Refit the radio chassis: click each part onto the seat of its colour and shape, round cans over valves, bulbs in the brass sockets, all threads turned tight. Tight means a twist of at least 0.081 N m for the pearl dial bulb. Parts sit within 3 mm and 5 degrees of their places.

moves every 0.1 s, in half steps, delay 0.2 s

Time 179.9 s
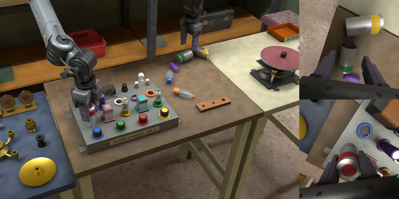C540 R450698465500600500534500594044e402608528 L546704593500600500563500422061e601579608

hold
L504498502
L505498501
L503498501
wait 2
R501518502 L502516503500498500500
R501522502 L502534503500496500500e487522489
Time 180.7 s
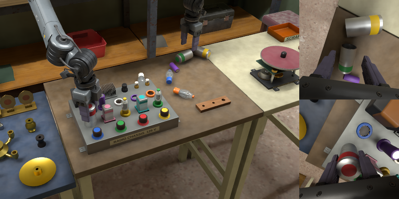C540 R450698465500600500534500594044e402608528 L547704593500600500563500422061e601578608

R501526502 L501544502
L503546501500498500500
R501520502 L503538501
R501512502 L503528501
R501504502 L503514501
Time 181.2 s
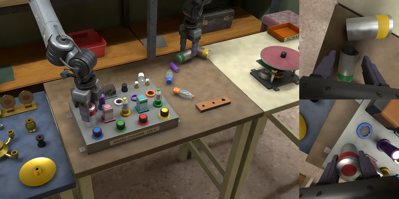C540 R450698465500600500534500594044e402608527 L547714593500600500564500424061e596585605

R501498502
R500496500
hold
hold
L500500500500500500460
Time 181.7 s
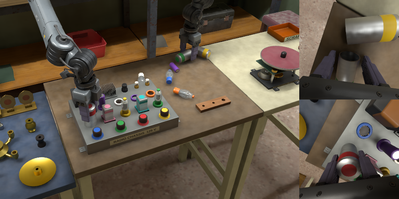C540 R450698465500600500534500594044e401608528 L547717593500600500564500424061e595586605

L500500500500500500460
L500502500500500500460
L500502500
L500500500500500500460
L500500500500500500490
L500500500500500500490
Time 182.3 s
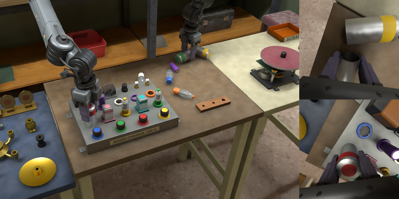C540 R450698465500600500534500594044e401608528 L547717593500600500564500423043e595586605

L500502500500500500490
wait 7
L497502499
hold
hold
hold
R500496500500500500519 L498476492
L495448480
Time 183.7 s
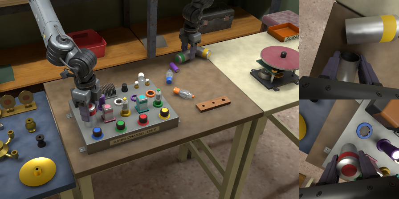C540 R450698465500600500535500594044e401608528 L547717593500600500564500424043e595586605

L490440455491496505500
L482446429483490510500
L478454411472488516500
L475460397462486522500
L472464391458486527500
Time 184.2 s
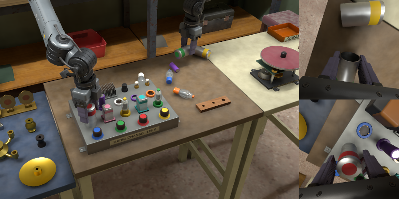C540 R450697465500600500535500594063e402608528 L544704581495599491568497427043e601579606

R501496502 L472466391458486527500
R501470502 L474468390457486529500e498510489
R504442502 L474470390456488532500e494518485
R520422511 L475470392456490532500e485526486
R538416526500502500500 L473470393456490532500e477534483
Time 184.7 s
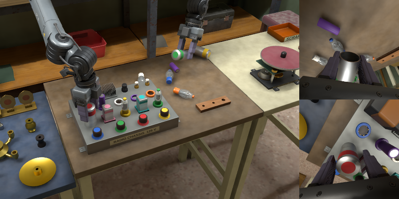C540 R450692465500600500535500594063e405608532 L536694551474584452579489440043e601581604

R561432546500504500500 L473472398457490534500
R581454560501506502500 L473472398456492535500
R594472566501506502500 L473474402456494535500
R598480566500506500500 L476474407457494534500
R598486566500506500500 L478476418461496532500
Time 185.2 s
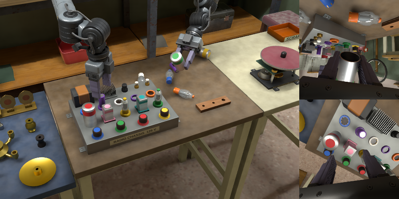C540 R466675476500600500538500593063e414609542 L529686521459545421587494451043e591593598

R599492568502506499500 L481482435465498527500
R602496568502504499500 L486486452470500520500
R601498566501504497500 L490490471476500514500
R603500563499506498500 L496494486486500508500
R603502558500506500500 L498498497
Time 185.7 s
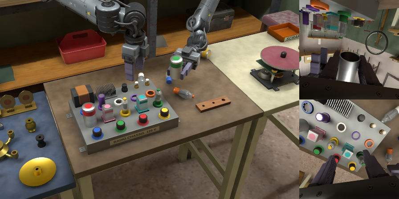C540 R494672495500600500542500591063e416611530 L524681503454504411589500454043e574605590

R599504544
R588506525502502499500
R568506502
R550506487501500497460
R525504488501500497460
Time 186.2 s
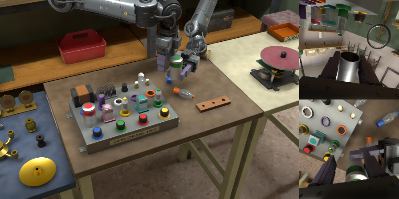C540 R520673507499600500546500589063e435613520 L524680502454500411589500454043e573606590

R506502494500500500460
hold
R500500500500500500460
R501498502502500499490
R501498502502500499490
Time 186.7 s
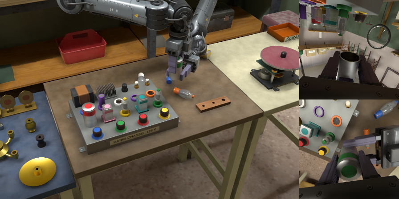C540 R525674504500600500546500589044e438613518 L524680502454500411589500454043e573606590

R501498502500498500490
hold
hold
hold
hold
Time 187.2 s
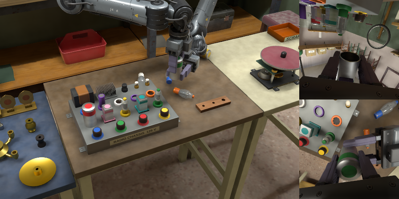C540 R525674504500600500546500589044e438613518 L524680502454500411589500454043e573606590

hold
R501500502502500499500 L499500498500500500515
hold
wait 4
R492500491500498500500 L507502512502500499503
R477502472500496500500 L516502532503500498500
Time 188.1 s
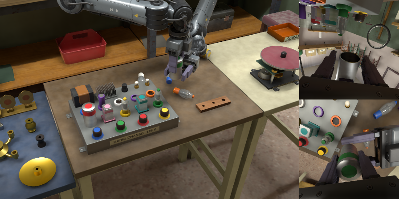C540 R525674505500600501546499589044e438613519 L524680502454500411589500454058e573606590

R458506460500492500500 L523506551513500495500
R442514455500488500500 L526510561528500493500
R442520460500486500500 L529516574542498497500
R453526471498488501500 L532520588549494501500e568440542
R472538484498492501500 L532522599554492506500
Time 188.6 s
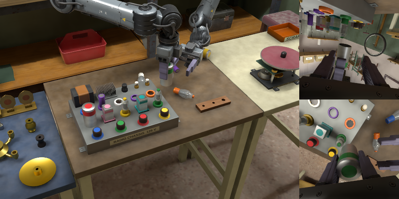C540 R513677495500600501538499593044e430613520 L530683516455520413589506455061e585597599

R490556494e490498455 L535522600554488506500
R499562498 L536522602554484506500
R500558500 L534522603554482506500
R500544500 L534522603551478505500
R500526500 L534522603550476503500
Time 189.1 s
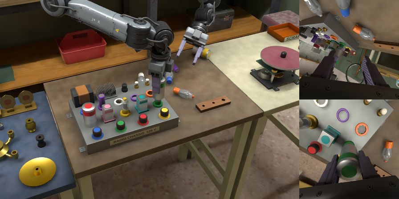C540 R509691493500600500534500594044e427613510 L539689545463560429593530478061e598580609

R500516500 L534524603550474503500
R500512500 L536524602548470500500
R499514498 L534522603549468497500
R500520500 L534522603546466496500
R500516500 L533522601545464495500e506486503
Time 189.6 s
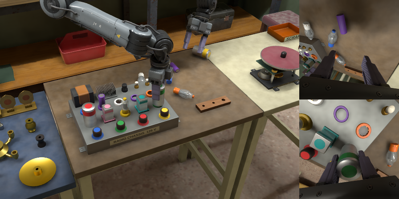C540 R509697492500600500535500594044e428612507 L549695574478588458593532520061e603570615

R500508500 L532522599545462490500
L529522587540464489500
L525520576535466489500
L521518557529470490500
L514518536518474492500
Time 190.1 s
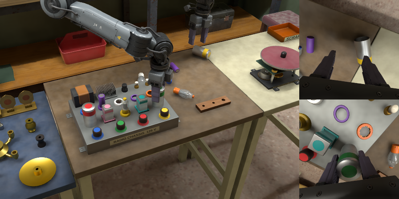C540 R509698492499600500534500594044e428612506 L557701599495599491580509559061e602568616

L508514521510482494500
L503506510503492498500
L503500501500498500500
L502498499
hold
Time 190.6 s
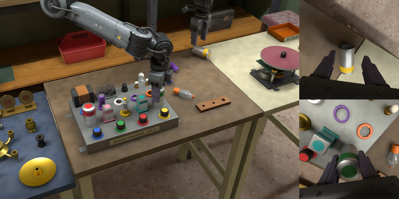C540 R509698492500600500534500594044e428612506 L559704605500600500571500571061e601570617

hold
hold
L502498499
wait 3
R501514502 L496514498500488500500
R500522500 L492528493500476500500
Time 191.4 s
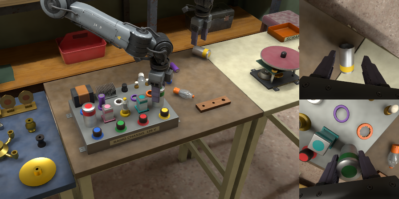C540 R509698492500600500534500594044e428612506 L559704605500600500571500570061e601570617

R501526502 L494536494500476500500
L501538497500482500500
R501520502 L502540499500490500500
R501512502 L501538502
R500504500 L503522501
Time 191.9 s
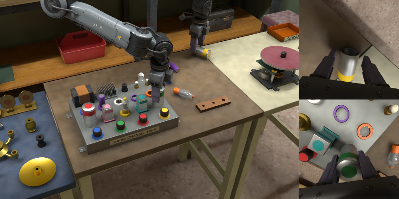C540 R509698492500600500534500594044e428612506 L558714603500600500557500582061e594577617

R501498502
R500496500
hold
L498500501
L498500501500500500460
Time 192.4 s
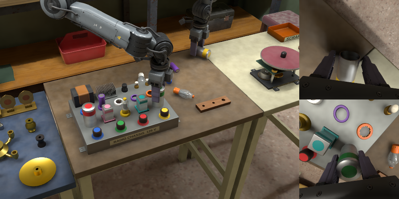C540 R509698492500600500534500594044e428612507 L558717603500600500557500582061e593579617

L500502500500500500460
L500502500500500500460
hold
hold
L499500498500500500460
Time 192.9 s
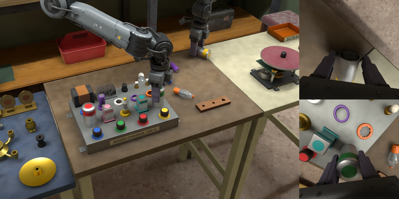C540 R509698492500600500534500594044e428612506 L558717604500600500557500582052e592579617

L499500498500500500490
L500500500500500500490
L500500500500500500490
hold
hold
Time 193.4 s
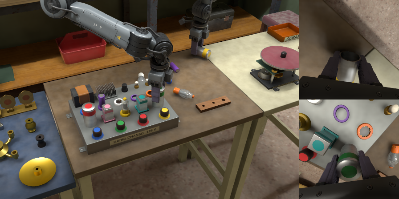C540 R509698492500600500534500594044e428612506 L558717604500600500557500582043e593579617

hold
hold
hold
hold
L499502498
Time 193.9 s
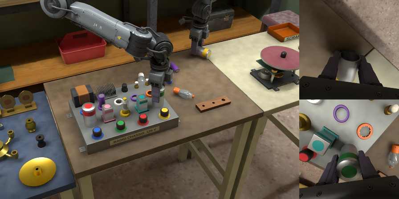C540 R509698492500600500534500594044e428612506 L558717604500600500557500582043e593579617

hold
L499502498
hold
hold
R500496500502500499519 L497474490
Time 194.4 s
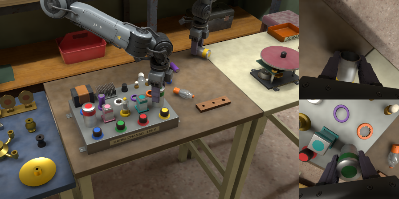C540 R509698492500600500534500594044e428612506 L558717604500600500557500582043e592579617

L492450479
L490448462497512502500e533472493
L481456444490524506500
R499498503 L477460423479532508500
L472464415471538510500
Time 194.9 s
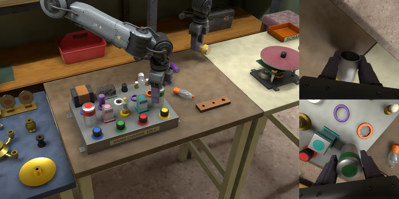C540 R509698492500600500535500594063e428612507 L556706595498600496565504576043e599574616

R499500503500500500500 L470468409465542511500
R500498500 L470470404459540510500
R501488502 L468472405457538506500
R501478502 L468474405456538504500
R500468500 L468476405455538503500
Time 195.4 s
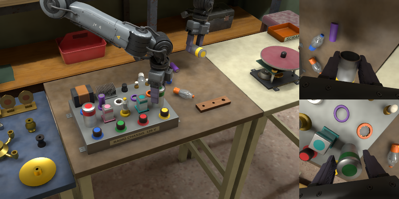C540 R509696492500600500535500594063e427613507 L547697570483593466586531541043e602573613

R501460502 L470476404453536499500
R500452507 L469476407452532498500
R500448512500502500500 L470478409451530496500
R500448521500504500500 L470478409450528494500e484538472
R501450530500506500500 L470478409448524493500
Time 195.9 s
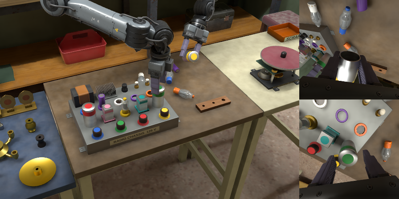C540 R509685494500600500535500594063e426613515 L539691543467571437593537494043e599579609

R503454537500508500500 L470478409447522492500
R506460543500508500500 L470478411446520490500
R511466547500508500500 L472478412444516491500
R517474546501508502500 L474480418447512492500
R530486536501508502500 L475482429450506494500
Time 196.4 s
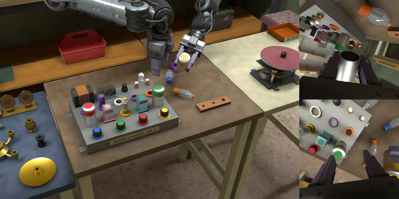C540 R511672504501600500542500591063e425613524 L530685518457535417590516460043e590593600

R540496521500506500500 L481484439455502498500
R539506500 L485486453465502504500
R537512488 L488490468477500509500
R535512484 L494496485488500507500
R529510486
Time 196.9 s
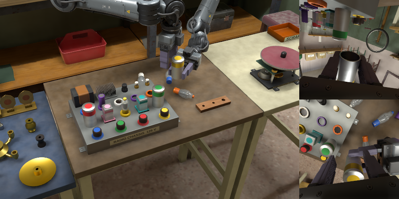C540 R521672508500600500546500589063e433613521 L525680503454502411589500454043e575605591

R524508489
R517506490500502500460
R509504495500502500460
R503500498500500500460
R500500500500500500460
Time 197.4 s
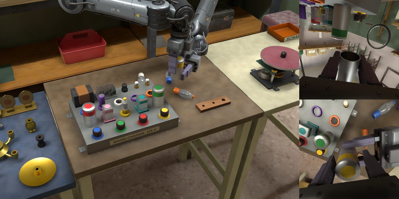C540 R526674505500600501546500589057e439613519 L525680503454500411589500454043e573605590

R502500503499500498460
R501500502499500498490
R501498502500500500490
R501498502500500500490
hold
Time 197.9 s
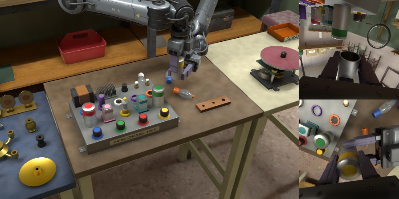C540 R526674505500600500546500589044e439613518 L525680503454500411589500454043e573605590

R501500502
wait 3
L498500497502500499515
hold
hold
L499500498
hold
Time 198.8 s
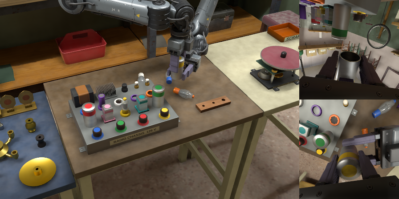C540 R526674505500600500546500589044e439613518 L525680502454500411589500454058e574605590

hold
R491500492500498500500 L506500510
R476500475 L515500530502500499500
R456502461500496500500 L519504540509500492500
R433502456500494500500 L511510535517500481500
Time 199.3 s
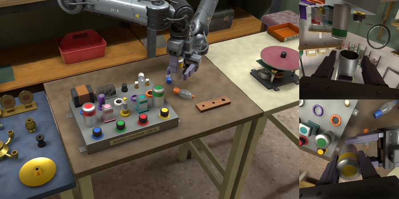C540 R524674503500600500546500589044e437613518 L527680506454501411589500454058e575604592

R414502451500494500500 L504516530519504466500
R404504449500494500500 L498518529515508450500e559466498
R404504449500494500500 L500518528510512441500
R401506449500492500500 L499518526506516439500
R406508453499492503500 L495518528506520439483
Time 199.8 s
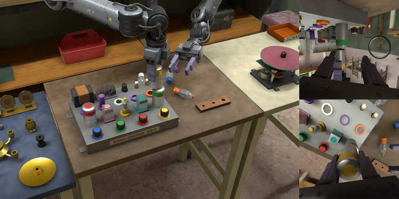C540 R501675489501600500540499592044e422613526 L528684514456531416581474448058e589596594

R417508460499494503500e479494524 L494518526507524440500
R438514469500496500500e483496510 L495518524506528443500
R460522479500496500500e479498491 L497518523507530445500
R480536489e469500467 L494518522508532447500
R495556496 L495518524508536447500
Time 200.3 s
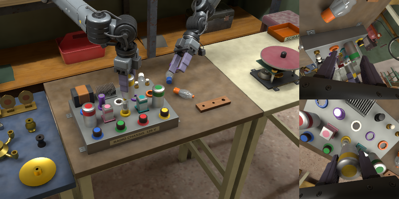C540 R480679479500600500535499594044e415611531 L527689521463559428541441430041e597591592

R500562500 L496518521508540449500
R500556500 L494518522510542453500
R500544500 L494518522511544455500
R500526500 L494516522510546457500
R500514500 L494516522512546461500
